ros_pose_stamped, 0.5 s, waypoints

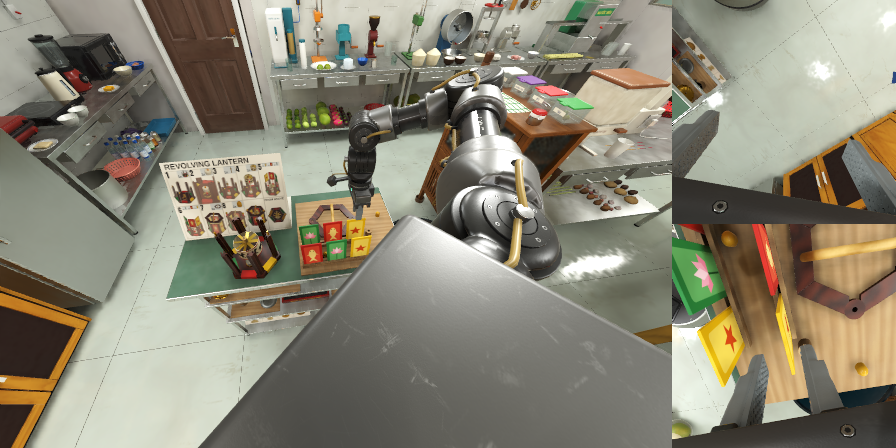R 378 -495 170, -4 2 -100, 77 -64 -4, 30. L 483 409 498, 0 0 -100, 0 100 0, 110. Base. Head -49 51. Camera 100 -57 743, 41 -48 -78, -76 -65 0
right_pose: {position: {x: 0.3779, y: -0.4950, z: 0.1698}, orientation: {x: -0.906, y: -0.423, z: 0.013, w: 0.019}}
right_gripper: {position: 0.0300}
left_pose: {position: {x: 0.4835, y: 0.4094, z: 0.4982}, orientation: {x: 0.000, y: -1.000, z: 0.000, w: 0.000}}
left_gripper: {position: 0.1100}
base: {forward: 0.0000, left: 0.0000, turn_left: 0.000}
head: {pan: -0.863, tilt: 0.892}

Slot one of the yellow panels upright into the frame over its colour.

right_pose: {position: {x: 0.3788, y: -0.4945, z: 0.1205}, orientation: {x: -0.906, y: -0.423, z: 0.009, w: 0.020}}
left_pose: {position: {x: 0.4832, y: 0.4091, z: 0.4984}, orientation: {x: 0.000, y: -1.000, z: 0.000, w: 0.000}}
